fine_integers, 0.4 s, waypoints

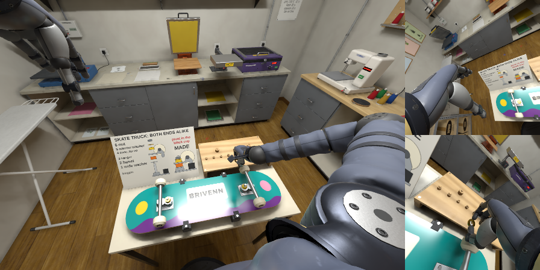R 442 -410 993, 4 -2 -100, 95 -30 4, 9, tips 18 30 107, 18 62 108, 7 44 63, -10 42 57, -22 41 51. L 467 48 1504, 0 0 -100, -100 0 0, 96, tips 15 12 123, 21 -106 124, 4 -106 125, -13 -107 122, -28 -104 102. Base. Camera 122 -38 1629, 64 -33 -70, -46 -89 0
44226,-40965,99303,24988,18382,346,869,1792,2955,10717,1773,6205,10837,659,4445,6291,-1031,4153,5656,-2180,4127,5132,46726,4845,150433,22215,-22190,0,9600,1505,1199,12309,2108,-10564,12424,399,-10618,12530,-1252,-10690,12154,-2813,-10437,10222,0,0,0

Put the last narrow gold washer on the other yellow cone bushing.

34452,-38258,99870,25023,18421,312,0,1743,3453,10456,1907,5471,10482,661,4453,6277,-1041,4262,5600,-2145,4135,5126,46814,4838,150407,22219,-22190,-2,9600,1505,1199,12308,2108,-10564,12424,399,-10618,12530,-1252,-10690,12154,-2813,-10437,10222,-7,-1,-2
